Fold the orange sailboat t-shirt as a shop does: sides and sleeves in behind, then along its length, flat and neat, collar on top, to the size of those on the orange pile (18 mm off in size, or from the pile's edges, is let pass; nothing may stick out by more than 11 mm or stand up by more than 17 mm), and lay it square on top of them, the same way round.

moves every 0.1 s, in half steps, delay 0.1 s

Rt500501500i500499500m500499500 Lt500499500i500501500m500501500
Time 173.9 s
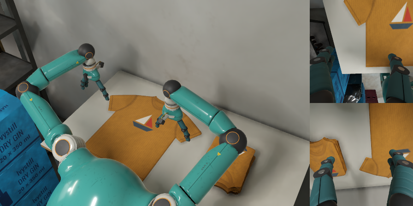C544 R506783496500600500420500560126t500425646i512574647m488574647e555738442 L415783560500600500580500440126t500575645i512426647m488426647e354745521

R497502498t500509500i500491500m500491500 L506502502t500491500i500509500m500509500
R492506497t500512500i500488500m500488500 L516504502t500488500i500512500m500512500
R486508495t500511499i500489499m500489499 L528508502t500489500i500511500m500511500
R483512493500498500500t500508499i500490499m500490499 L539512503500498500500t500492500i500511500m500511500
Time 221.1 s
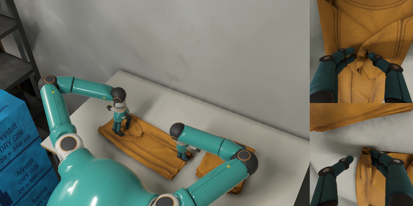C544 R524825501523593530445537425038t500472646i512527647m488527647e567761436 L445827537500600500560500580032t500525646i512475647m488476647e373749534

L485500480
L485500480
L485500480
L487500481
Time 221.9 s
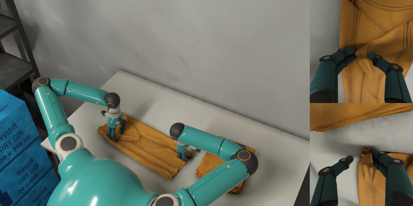C544 R524825501523593530445537425038t500472646i512527647m488527647e567761436 L439827528500600500560500580032t500525646i512475647m488476647e366749531

L487500484
L490498486
L494498488
L494496491
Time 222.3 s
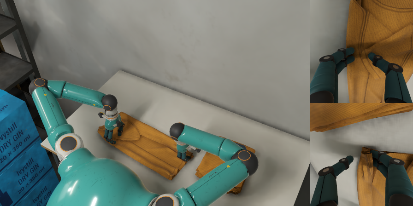C544 R524825501523593530445537425038t500472646i512527647m488527647e567761436 L437827525500600500560500580032t500525646i512475647m488476647e364749530

L497490493
L501482496
L502474497
L502470497
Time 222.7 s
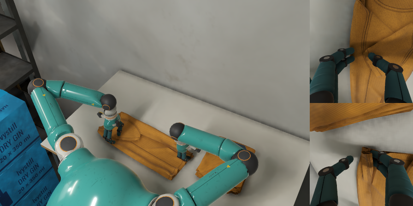C544 R524825501523593530445537425038t500472646i512527647m488527647e567761436 L436823524500600500560500580032t500525646i512475647m488476647e363749529

L507468497
L513468499
L521464505
L524462507
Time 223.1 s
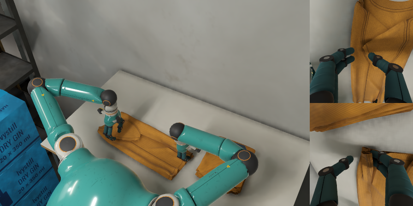C544 R524825501523593530445537425038t500472646i512527647m488527647e567761436 L438817524500600500560500580032t500525646i512475647m488476647e364747529

L521468508
L517478507
L509488504e512488501
hold
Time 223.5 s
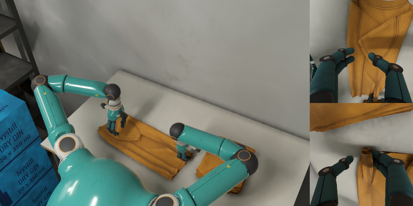C544 R524825501523593530445537425038t500472646i512527647m488527647e567761436 L443811525500600500560500580032t500525646i512475647m488476647e368745531

hold
hold
hold
R498498496505500496500
R496498495510500493500
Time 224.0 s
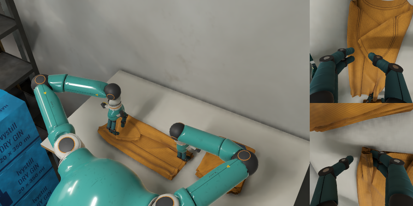C544 R524825501523593530445538426038t500472646i512527647m488527647e567761436 L443811525500600500560500580032t500525646i512475647m488476647e368744531

R495498494515500489500
R491496491519500487500
R491496489520500485500
R493496490522500486500
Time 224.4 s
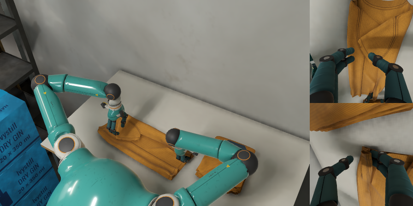C544 R523825500530587539448549430038t500472646i512527647m488527647e567761436 L442811525500600500560500580032t500525646i512475647m488476647e368744531

R493496490522500486500
R493496490520500485500
R493498493516500487500
R493498495511500491500
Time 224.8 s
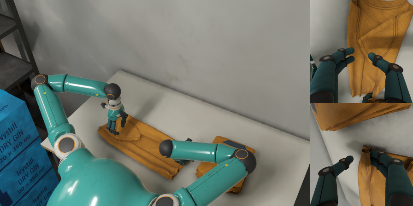C544 R522823498539576553455565439038t500472646i512527647m488527647e566762438 L442811525500600500560500580032t500525646i512475647m488476647e368744531

R497500498506500495500
hold
hold
hold
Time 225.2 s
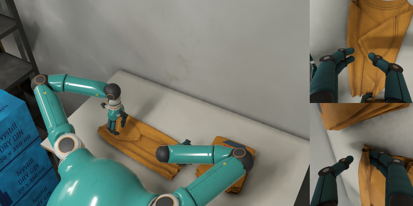C544 R521823498542571557458571443038t500472646i512527647m488527647e564764440 L442811525500600500560500580032t500525646i512475647m488476647e368744531

Rt500505500i500494500m500494500
hold
Rt500505500i500494500m500494500
Rt500505500i500494500m500494500
Rt500505500i500494500m500494500
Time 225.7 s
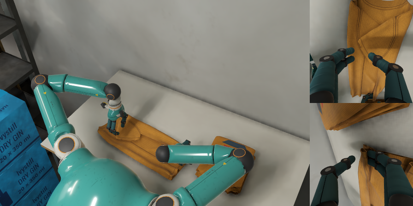C544 R521823498542571557458571443025t500478646i512520647m488520647e564764440 L442811525500600500560500580032t500525646i512475647m488476647e368744531

Rt500505500i500494500m500494500
Rt500505500i500494500m500494500
Rt500505500i500494500m500494500
Rt500505500i500494500m500494500
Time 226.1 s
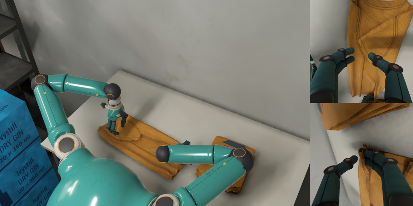C544 R521823498542571557458571443014t500483646i512514647m488514647e564764440 L442811525500600500560500580032t500525646i512475647m488476647e368744531

Rt500505500i500494500m500494500
Rt500505500i500494500m500494500
Rt500505500i500494500m500494500
Rt500505500i500494499m500494499
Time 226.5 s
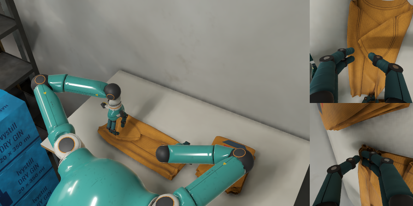C544 R521823498542571557458571443001t500490646i512507647m488507647e564764440 L442811525500600500560500580032t500525646i512475647m488476647e368744531

Rt500505500i500494499m500493499
Rt500506499i500494499
Rt500507497i500494497m500494497
Rt500519490i500485492m500485492
Rt500529482i500477487m500477487
Rt500531479i500474485m500474485
Rt500531480
Rm500476486
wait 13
R502496501499500502500 L505500496t500495500i500505500m500505500
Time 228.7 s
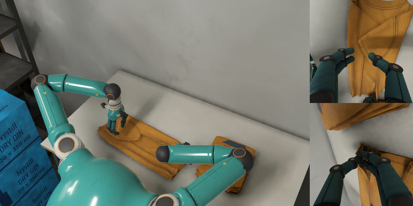C544 R521823498542571557458571443000t500493646i512504647m488502647e564764440 L442811525500600500560500580032t500525646i512475647m488476647e368744531

R502494501495500504500 L507500493
R504490505491500506500 L511500488t500495500i500505500m500505500
R503488507490500507500e504478491 L513500485t500497499i500502499m500503499
R504486508489500509500 L518500481t500491497i500507498m500507498
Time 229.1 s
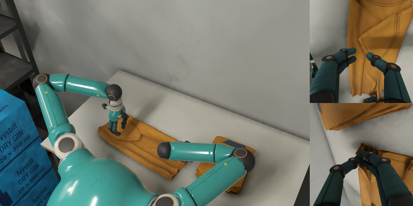C544 R521821499539575553455566439000t500493646i512504647m488502647e565761438 L445811523500600500560500580022t500520645i512481646m488481647e371744532

R506484512485500511500 L522500479t500497499i500502499m500502499
R508484513482500512500 L523500477t500494498i500504499m500504499
R508482513484500513500 L523500477t500504502i500498501m500497501
R506484512484500513500 L523500477
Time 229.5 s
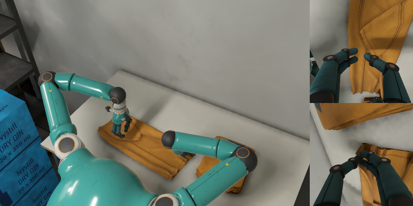C544 R523818501532584543450554432000t500493646i512504647m488502647e566757436 L449811518500600500560500580013t500514644i512484645m488485645e377743534

R506486512484500513500 L525500476m500497501
R507486515484500513500 L523500475i500499501
R508488516484500513500 L522500476
R510490514482500512500 L523500477
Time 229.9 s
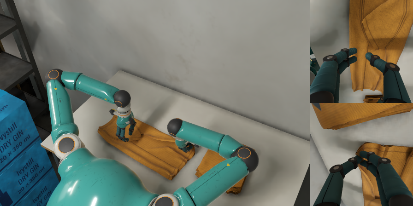C544 R524815503524591534445542427000t500493646i512504647m488502646e566755435 L454811514499600500560500580020t500519646i512482646m488482646e383742536

R510492514482500512500 L523500477
R510492517481500513500 L523500477e532488503
R510492517480500515500 L522500476e533486501
R510492517478500517500 L523500475
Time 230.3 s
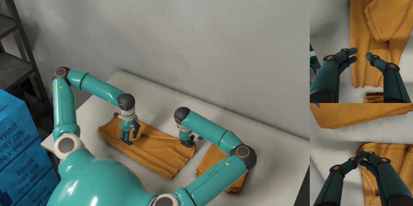C544 R526813507513597518442522422000t500493646i512504647m488502646e565755438 L459811508499600501560500580020t500519646i512482647m488482646e392739537

R510494517480500515500 L525500476498500499500
R512496518480500515500 L523500477
R512496518480500515500 L521500478
R511498515482500512500 L519500479
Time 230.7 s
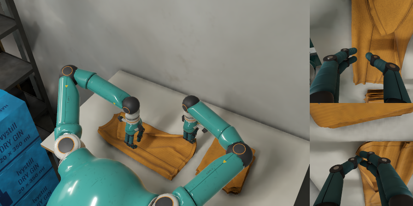C544 R528812510501600502440503420000t500493646i512504647m488501646e561757443 L464811503500600500560500580020t500519646i512482647m488482646e399738538

R510498514486500510500 L516500484
R507498510490500507500 L511500488
R505500506494500505500 L509500491
R502500504496500502500
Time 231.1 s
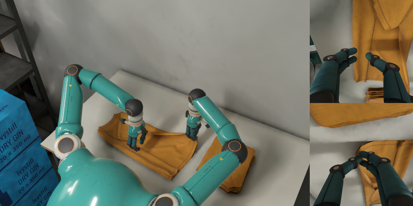C544 R530812512495600494440492420000t500493646i512503647m488501646e559758446 L467811500500600500560500580020t500519646i512482647m488482646e404738538

hold
R500500500500500500500
hold
hold
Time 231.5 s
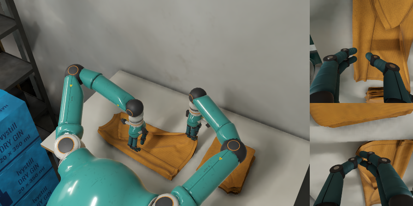C544 R530812512495600493440492420000t500493645i512504647m488501646e558758447 L467811500500600500560500580020t500519646i512482647m488482646e404738538

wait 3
R502502501
R504506505
R507510507
R507510507501500498500t500529481
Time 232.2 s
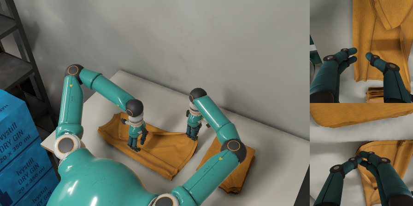C544 R530813513495600493440492420000t500494645i512504647m488501646e558759447 L467811500500600500560500580020t500519646i512482647m488482646e404738538

R507512507
R507514507503500500500
R507514507503500500500
R507510505504500498500
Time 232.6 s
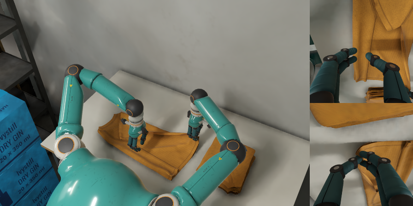C544 R532816515496600495440493420000t500494645i512504647m488501646e558761447 L467811500500600500560500580020t500519646i512482647m488482646e404738538

R503506500507500493500e507492490
R497502493511500491500
R492498487515500489500
R488498482518500488500
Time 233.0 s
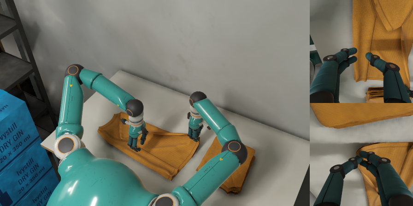C544 R532817515500600500440500420000t500494645i512504647m488501646e560759445 L467811500500600500560500580020t500519646i512482647m488482646e404738538

R486498478518500488500
R485498477519500487500
R486500478519500487500
R486502478519500487500
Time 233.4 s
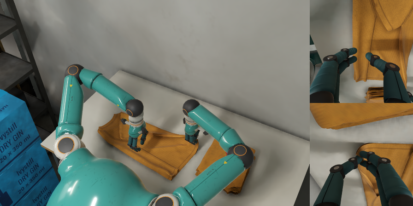C544 R529816510511598515441519421000t500494645i512504647m488501646e565757438 L467811500500600500560500580020t500519646i512482647m488482646e404738538

R488504479520500485500
R488506479519500484500e505490489
R488510479519500484500e503490492
R485512480520500485500
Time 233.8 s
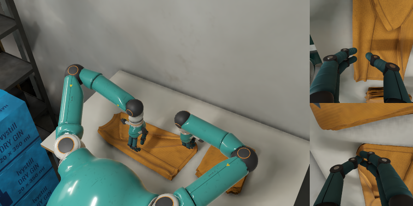C544 R527817506522593530445537426000t500494645i512504647m488501646e566755436 L467811500500600500560500580020t500519646i512482647m488482646e404738538

R487512481520500485500
R488512482519500487500
R489514485516500487500
R489514485514500490500
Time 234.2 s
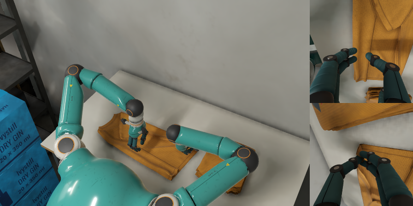C544 R524820502532584543450554432000t500494645i512504647m488501647e566757436 L467811500500600500560500580020t500519646i512482647m488482646e404738538

R490514486513500492500
R492514487513500489500
R494514488511500491500
R493514490510500493500
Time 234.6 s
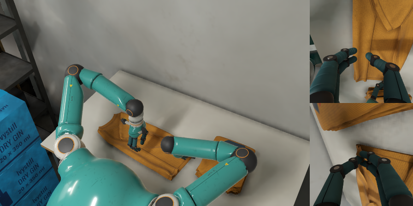C544 R523822500537578550453563438000t500495645i512504647m488501647e566759438 L467811500500600500560500580020t500519646i512482647m488482646e404738538

R493512493509500494500
R495510494508500496500
R496508495505500496500
R498506496502500497500
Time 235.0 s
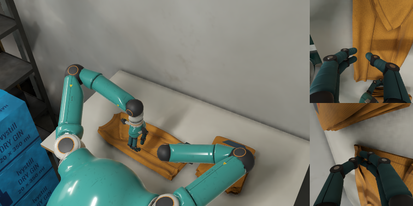C544 R521825498541572556457569442000t500495645i512504647m488501647e564763440 L467811500500600500560500580020t500519646i512482647m488482646e404738538

hold
R500502500
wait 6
Rt500522486i500482489m500484490
Rt500504496i500498496m500501497
R501500498499500502500t500488500i500513499m500515500
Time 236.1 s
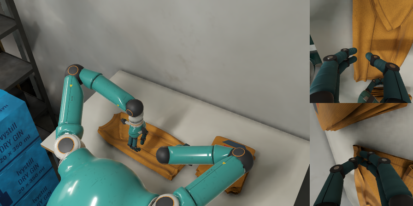C544 R521825498542571556458570443000t500495645i512504647m488502646e564763440 L467811500500600500560500580020t500519646i512482647m488482646e404738538

R501498498t500484501i500516500m500518500
R500498500497500500500t500482502i500517501m500518501
R500498500497500500500t500492501i500508501m500509501
R498498499499500502500t500498500i500502500m500502500
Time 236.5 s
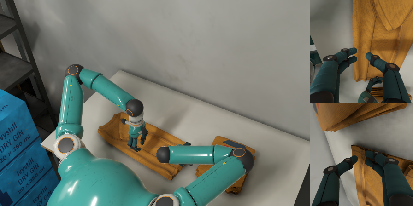C544 R521825497541572556457569442021t500480645i512518647m488518646e564763440 L467811500500600500560500580020t500519646i512482647m488482646e404738538

R498496499499500502500m500499500
R498496499499500502500t500501500
R498498499496500502500
R500498497495500504500
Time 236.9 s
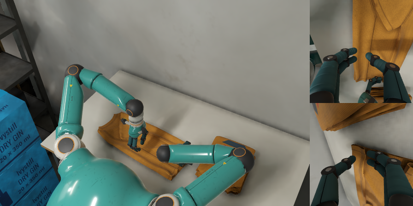C544 R521825497540573555456568441025t500478645i512521647m488521647e565762440 L467811500500600500560500580020t500519646i512482647m488482646e404738538

R497496493494500505500
R494496491491500506500
R491494489490500507500
R488494486489500509500
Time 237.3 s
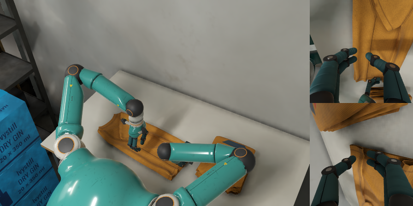C544 R520824496538577551454563438025t500479645i512521647m488520647e565761439 L467811500500600500560500580020t500519646i512482647m488482646e404738538

R489494485489500509500
R492494487487500508500
R494494491487500508500
R496492495487500508500
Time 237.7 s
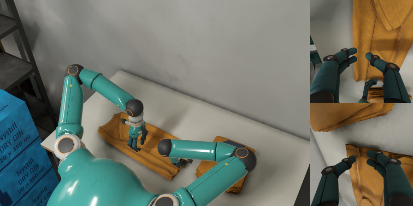C544 R518823493533584544450555433025t500479645i512521647m488520647e566759437 L467811500500600500560500580020t500519646i512482647m488482646e404738538

R500490500485500511500
R503488502482500514500
R503486502481500513500
R504484505481500513500
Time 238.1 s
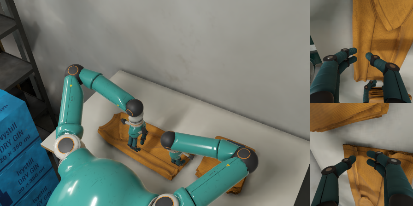C544 R517821492525591534446542427025t500479645i512521647m488520647e567757435 L467811500500600500560500580020t500519646i512482647m488482646e404738538

R504482508481500513500
R506480509480500515500
R509478509480500515500e500488497 Le500500500
R509476511482500514500
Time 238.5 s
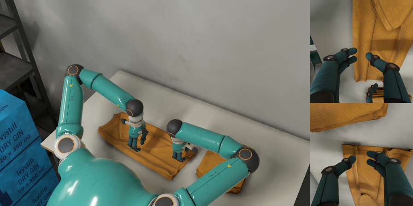C544 R518817493515597520442525422025t500479645i512521647m488520647e567755434 L467811500500600500560500580020t500519646i512482647m488482646e404738538

R511474515482500514500
R511474515481500513500
R511478513485500511500
R509484511490500507500
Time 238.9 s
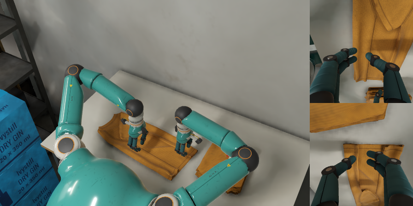C544 R520812495504600506440507420025t500479645i512521647m488520647e566754435 L467811500500600500560500580020t500519646i512482647m488482646e404738538

R505492506493500503500
R500498503497500500500
hold
hold
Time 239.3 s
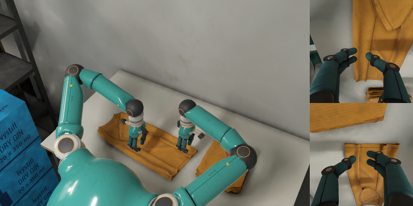C544 R521809497500600500440501420025t500479645i512521647m488520647e565754437 L467811500500600500560500580020t500519646i512482647m488482646e404738538

R502500501500504500500t500496500i500504500m500504500 L502500497500504500500t500504500i500496500m500496500
R504500505500510500500t500492500i500507500m500508500 L507500493500508500500t500510500i500490500m500490500
R507500507500514500500i500507500m500507500 L511500488502514501500
R507500510498516499500 L512500486502520501500
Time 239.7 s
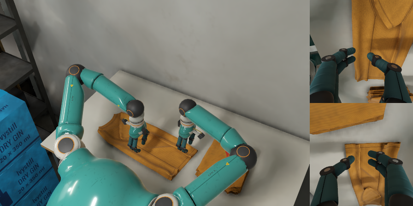C544 R521810498500600500437500423034t500473646i512525647m488525647e565754437 L468811499500600500563500578031t500525646i512476647m488476646e405738538

R509502511497522500500 L516500484502524501500t500503500
R510502514497526500500 L518500481502528501500e533492494
R511502515498530499500 L522500476502532501500
R511500515497532498500 L525500476502534501500
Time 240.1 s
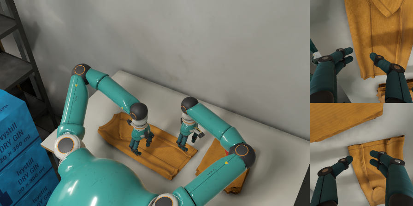C544 R524810500500600498424499435040t500471645i512528647m488528647e564754438 L472811495499600502577500564040t500529646i512472647m488472646e412737537

R511502515496534499500e490492510 L525502476500536503500
R510502517497534500500 L523504477500536503500
R510502514498534499500 L523502477502536501500
R507502510497534498500 L526502477502536501500
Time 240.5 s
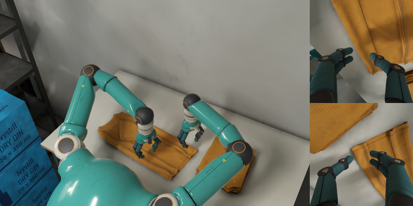C544 R526810504500600496409498459040t500471645i512528647m488528647e562753441 L478811489498600503593501538040t500529646i512472647m488472646e423738535

R506504509496532499500 L525502479502534501500
R504504508497534500500 L525502479502534501500
R504504505498534499500 L527502480502536501500e536498487
R503502502498532499500 L525504481502534501500
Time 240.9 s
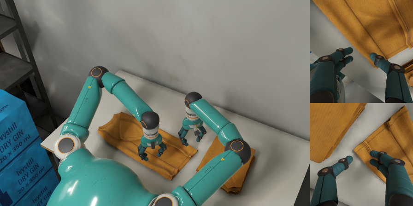C544 R527811505499600493401498484040t500471645i512528647m488528647e561754442 L483812484497600505599502512040t500529646i512472647m488472646e432738533

R502504501499532502500 L525504481503532500500
R500506500500534503500 L525504481503532500500
R502506501500534503500 L525506481502532501500
R502506501499534502500e501498498 L525506481502530501500
